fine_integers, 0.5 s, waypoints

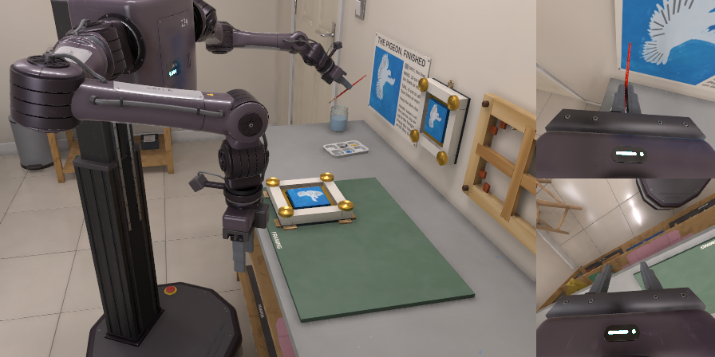R 422 -339 171, 0 0 -100, -9 100 0, 52. L 443 787 179, 60 48 -64, 62 -78 0, 3. Base. Camera 677 -1014 725, -26 84 -47, 95 30 1
42229,-33899,17075,1415,-31369,25,5198,44342,78696,17917,-24701,-8652,-11507,343,0,0,0

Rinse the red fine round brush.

42186,-33982,17125,1530,-31393,10,5198,45116,79568,19117,-20074,-7089,-16729,0,-1,-2,-6
